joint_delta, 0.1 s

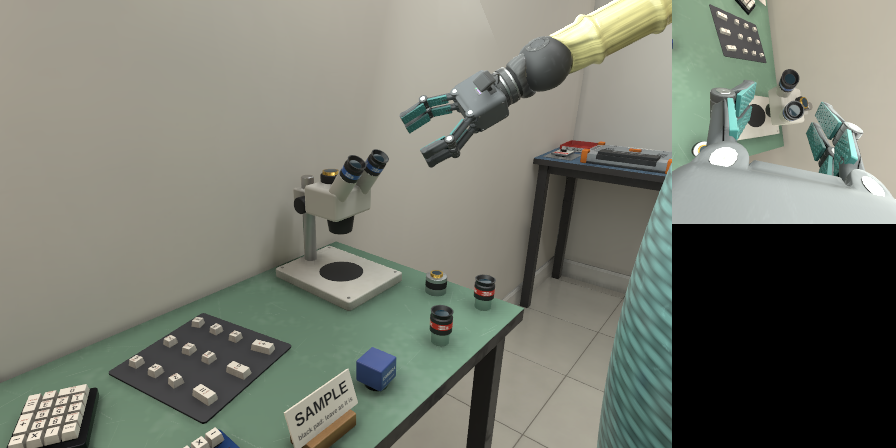R joints 162 47 19 132 6 -6 72, 637 -130 316, 50 70 -51, 82 -18 54, 77. Torso joints 515. Camera 41 452 465, 78 -52 -35, -56 -83 -2

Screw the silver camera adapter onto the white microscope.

R471507530494432460507500 T499
